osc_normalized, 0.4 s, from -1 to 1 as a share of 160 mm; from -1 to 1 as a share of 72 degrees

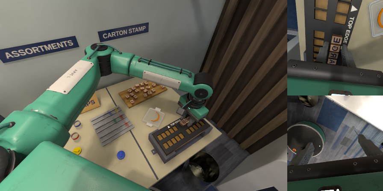R 346 -531 306, 0 0 -100, 0 -100 0, 110. L 497 -35 74, 0 0 -100, 61 79 0, 32. Base. Head 22 45. Camera 128 28 560, 65 26 -71, 37 -93 0

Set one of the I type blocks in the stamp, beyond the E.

[-0.002, 0.001, 0.001, 0.000, 0.000, 0.000, -1.00, -0.003, -0.002, 0.015, 0.000, 0.000, 0.000, 0.42, 0.000, 0.000, 0.000, 0.000, 0.000]
